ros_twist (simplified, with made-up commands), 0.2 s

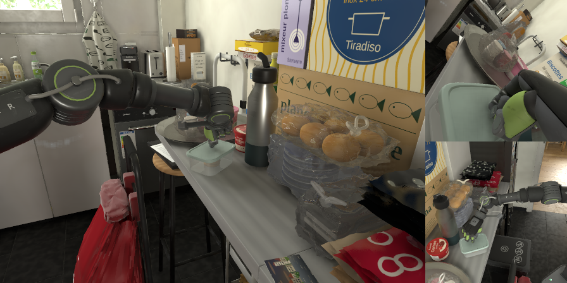R 662 -345 986, 22 1 -98, 88 44 20, 0, tips 23 45 76, 21 51 109, 6 50 71, -12 46 64, -27 44 58. Camera -65 -634 1320, 86 34 -38, 37 -93 0

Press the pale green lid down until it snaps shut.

twist: {linear: {x: -0.012, y: 0.004, z: 0.069}, angular: {x: 0.00, y: 0.00, z: 0.00}}
gripper: {position: 0.000}
thumb: {thumb_x: 0.000, thumb_y: 0.000, thumb_z: 0.000}
index: {index_x: -0.005, index_y: 0.002, index_z: 0.001}
middle: {middle_x: 0.000, middle_y: 0.000, middle_z: 0.000}
ring: {ring_x: 0.000, ring_y: 0.000, ring_z: 0.000}
little: {little_x: 0.000, little_y: 0.000, little_z: 0.000}
